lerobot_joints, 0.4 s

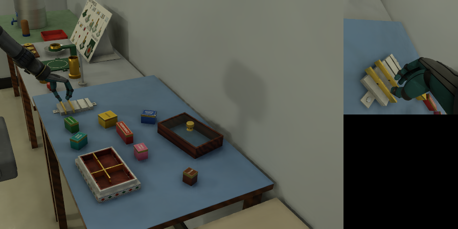R joints -68 20 -21 121 -63 34 96, 403 237 61, 8 -20 -98, 100 4 7, 15, tips 12 26 104, 20 53 105, 5 53 105. Torso joints 499. Base. Camera 153 -1139 771, 41 76 -50, 89 -46 3
{"j1.pos": -68.0, "j2.pos": 20.1, "j3.pos": -20.5, "j4.pos": 121.4, "j5.pos": -62.7, "j6.pos": 34.0, "j7.pos": 96.3, "grip.pos": 18, "thumb_x.pos": 12.3, "thumb_y.pos": 25.8, "thumb_z.pos": 104.3, "index_x.pos": 19.7, "index_y.pos": 53.0, "index_z.pos": 104.9, "middle_x.pos": 5.1, "middle_y.pos": 52.9, "middle_z.pos": 105.4, "t1.pos": 499.4, "forward.pos": 0.0, "left.pos": 0.0, "turn_left.pos": 0.0}

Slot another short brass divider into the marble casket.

{"j1.pos": -68.9, "j2.pos": 21.1, "j3.pos": -20.3, "j4.pos": 121.6, "j5.pos": -62.3, "j6.pos": 35.2, "j7.pos": 98.9, "grip.pos": 18, "thumb_x.pos": 12.6, "thumb_y.pos": 26.4, "thumb_z.pos": 104.6, "index_x.pos": 19.7, "index_y.pos": 52.8, "index_z.pos": 105.0, "middle_x.pos": 5.1, "middle_y.pos": 52.7, "middle_z.pos": 105.3, "t1.pos": 499.4, "forward.pos": 0.1, "left.pos": 0.2, "turn_left.pos": 0.0}
